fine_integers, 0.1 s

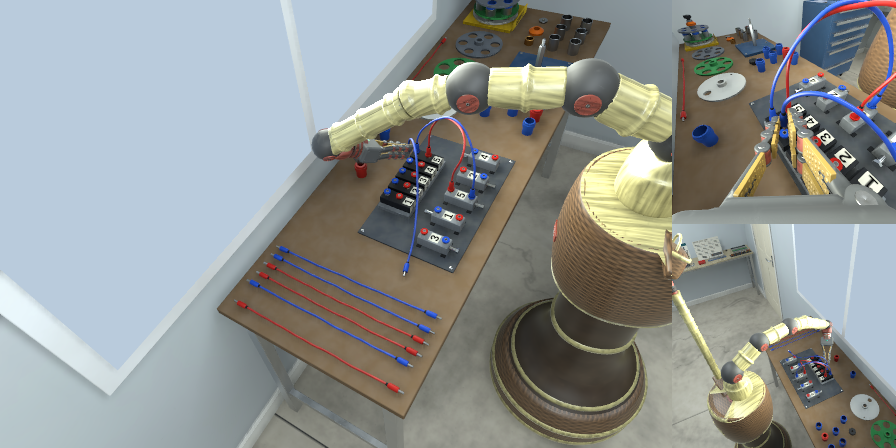R 656 -146 968, -61 -61 -51, -70 71 0, 12. Base. Camera 404 933 2012, 27 -57 -78, -95 -30 -11
65633,-14628,96842,8120,-19819,4677,1211,0,0,0

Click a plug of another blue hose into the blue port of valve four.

65315,-14826,96413,8123,-19731,4699,13,6,4,-1
